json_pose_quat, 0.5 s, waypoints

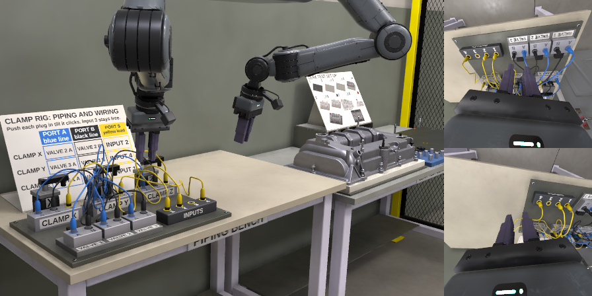R 184 -173 225, 21 7 -97, -31 95 0, 21. L 184 174 226, 22 -7 -97, 31 95 0, 20. Base. Camera -837 928 537, 69 -69 -22, -70 -71 2
{"right": {"position": [0.184, -0.173, 0.225], "rotation": [0.111, -0.156, 0.981, 0.017], "gripper": 0.021}, "left": {"position": [0.184, 0.174, 0.226], "rotation": [0.113, 0.156, 0.981, -0.016], "gripper": 0.020}, "base": [0.000, 0.000, 0.000]}

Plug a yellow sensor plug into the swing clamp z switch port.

{"done": true}
